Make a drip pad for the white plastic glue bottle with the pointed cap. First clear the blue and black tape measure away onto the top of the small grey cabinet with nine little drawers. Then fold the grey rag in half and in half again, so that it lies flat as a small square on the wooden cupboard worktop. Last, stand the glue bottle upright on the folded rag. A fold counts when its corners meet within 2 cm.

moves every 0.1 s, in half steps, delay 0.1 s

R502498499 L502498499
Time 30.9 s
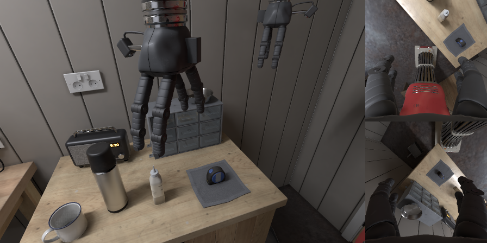C529 R566527396500600500451500413126t518426647i518574647m482574647r482426647e642489370 L492537320500600500549500587126t518574647i518426647m482426647r482574647e503494240

R497506497t500504500i500496500m500496500r500504500e501508510
R493518495t500507500i500493500m500493500r500507500e501518523
R492520497t500510500i500490500m500490500r500510500e500518524
Rt500510500i500490500m500490500r500510500
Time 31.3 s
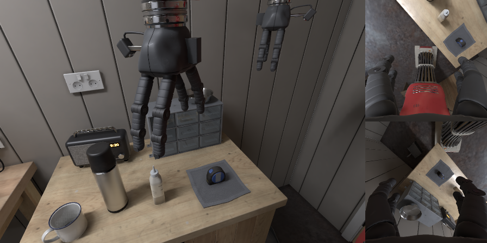C529 R565530395500600500451500413120t518432647i518568647m482568647r482432647e642490372 L492537320500600500549500587126t518574647i518426647m482426647r482574647e503494240

Rt500509500i500490500m500490500r500510500
Rt500506500i500490500m500490500r500510500
Rt500505500i500489500m500489500r500511500
Rt500505500i500489500m500489500r500511500
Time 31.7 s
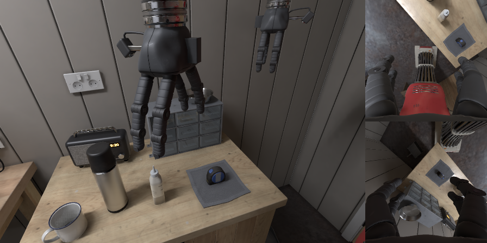C529 R565530395500600500451500413097t518443647i518555647m482555647r482445647e642491373 L492537320500600500549500587126t518574647i518426647m482426647r482574647e503494240

Rt500507500i500496500m500496500r500504500
R503496497t500508500i500496500m500496500r500504500
Rt500501500i500499500m500499500r500501500
Rt500503500i500487499m500487499r500513499
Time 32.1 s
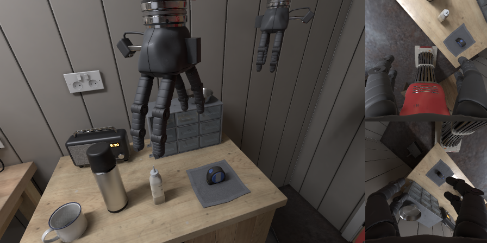C529 R565530395500600500451500413081t518451647i518548647m482548647r482452647e642491373 L492537320500600500549500587126t518574647i518426647m482426647r482574647e502494240

Rt500498500i500499500m500499500r500501500
Rt500503500i500501500m500501500r500499500
Rt500503500
R504500505
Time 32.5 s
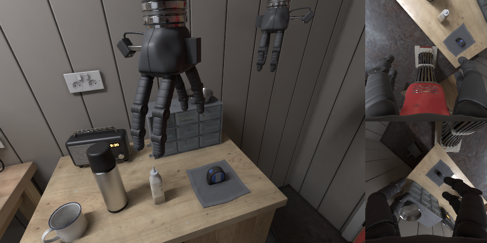C529 R565530395500600500451500413078t518451647i518545647m482545647r482455647e642491373 L492537320500600500549500587126t518574647i518426647m482426647r482574647e502494240

R508506512501500502500
R513516521501502504500
R519526531501502504500
R524538540501502507500
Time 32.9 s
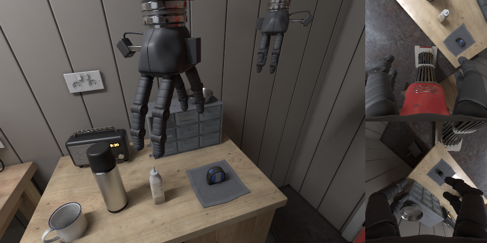C529 R567533398498600500451499413077t518454647i518546647m482546647r482454647e643493374 L492537320500600500549500587126t518574647i518426647m482426647r482574647e502494240

R528550547501502507500
R528562550501500507500
R528572550502498509500
R524586548504496510500
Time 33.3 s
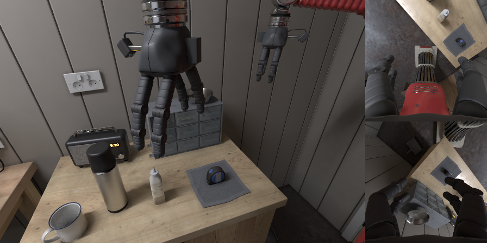C529 R572544408493600501450497413077t518454647i518546647m482546647r482454647e650501380 L492537320500600500549500587126t518574647i518426647m482426647r482574647e502494240

R517596544502492511500
R507606536501490510500
R495610525502486511500
R482614513502482511500e519594537
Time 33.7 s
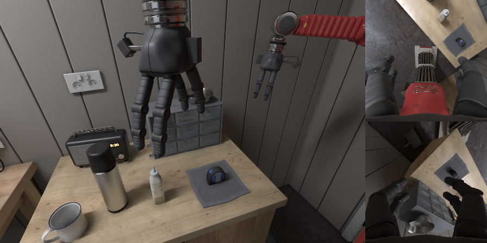C529 R574565416486599501456494410077t518454647i518546647m482546647r482454647e658517387 L492537320500600500549500587126t518574647i518426647m482426647r482574647e502494240

R469614498502478514500e512602538
R454610484503474516500e497602537
R441602469504472517500e491598532
R431594454504470517500e481594530
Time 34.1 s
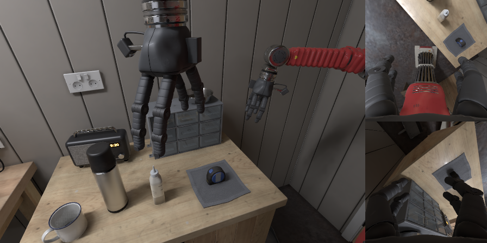C529 R566588416475597499472492404077t518454647i518546647m482546647r482454647e660536395 L492537320500600500549500587126t518574647i518426647m482426647r482574647e502494240

R426582442506468519500e471590528
R424570434504466520500
R423552429506466522500
R427542425504468520500e463562516
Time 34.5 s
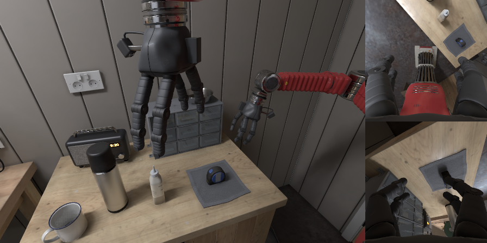C529 R551605404463593495496493400077t518454647i518546647m482546647r482454647e655556401 L492537320500600500549500587126t518574647i518426647m482426647r482574647e503494240

R432532424504470520500e461552513
R442518434504474517500e464538510
R452516436503478516500
R463506448503482513500
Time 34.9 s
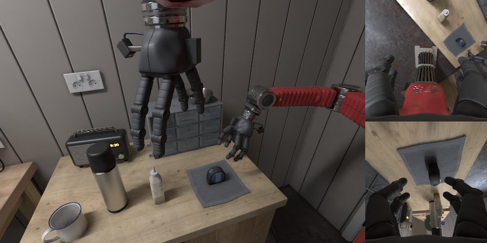C529 R537611389453588490517497401077t518454647i518546647m482546647r482454647e646567403 L492537320500600500549500587126t518574647i518426647m482426647r482574647e502494240

R475504459502486509500
R483500475501492507500
R494498490501496504500
R500498497
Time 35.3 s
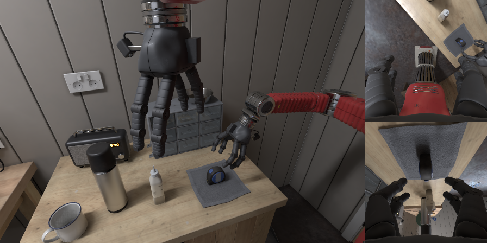C529 R531612382449585487525500403077t518454647i518546647m482546647r482454647e642573404 L492537320500600500549500587126t518574647i518426647m482426647r482574647e503494240

hold
R502498499
hold
R499510498t500504500i500496500m500496500r500504500
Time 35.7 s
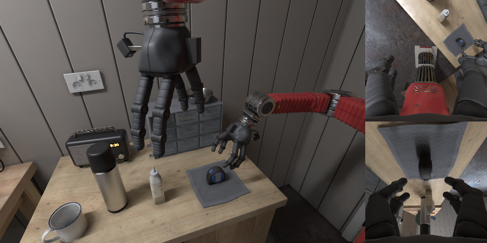C529 R531612381449585487526500403077t518454647i518546647m482546647r482454647e642573404 L492537320500600500549500587126t518574647i518426647m482426647r482574647e503494240

R493530498t500507500i500493500m500493500r500507500e494508500
R487552498t500510500i500490500m500490500r500510500
R483566499t500511500i500489500m500489500r500511500
R482568497t500503499i500495499m500495499r500505499
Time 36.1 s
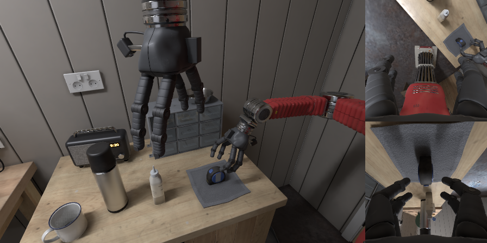C529 R529620381449585487526500403061t518462647i518539647m482539647r482461647e641575404 L492537320500600500549500587126t518574647i518426647m482426647r482574647e502494240

R483554496t500501500i500499500m500499500r500501500
R487540498t500502500i500498500m500498500r500502500
R493530498t500504499i500495499m500495499r500505499 L502496499
R495518497t500513497i500480496m500480496r500520496
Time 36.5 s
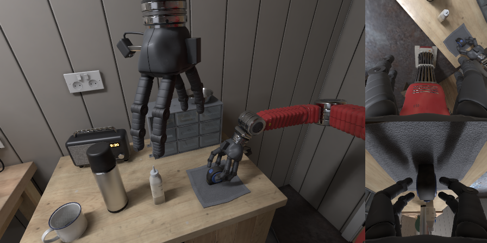C529 R526631381449585487526500403052t518466647i518534647m482534647r482466647e637581403 L492537320500600500549500587126t518574647i518426647m482426647r482574647e502494240

R497506497t500502500i500499500m500499500r500501500
Ri500503501m500503501r500497501
hold
hold
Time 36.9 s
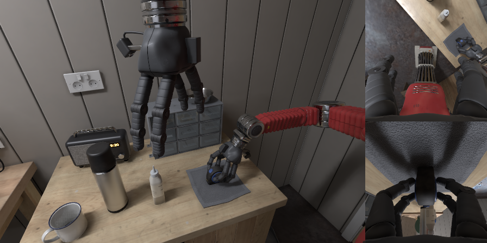C529 R525633380449585487526500403044t518470646i518529646m482529646r482471646e637583403 L492537320500600500549500587126t518574647i518426647m482426647r482574647e502494240

Rt500502500i500497500m500497500r500503500
Rt500505500i500495500m500495500r500505500
hold
Rt500505500i500495500m500495500r500505500
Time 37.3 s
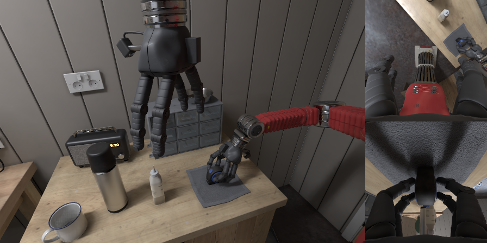C529 R525633380449585487526500403039t518472647i518528646m482528646r482472646e637583403 L492537320500600500549500587126t518574647i518426647m482426647r482574647e502494240

Rt500505500i500495500m500495500r500505500
Rt500505500
Rt500505500i500495500m500495500r500505500
Rt500501500i500499500m500499500r500501500
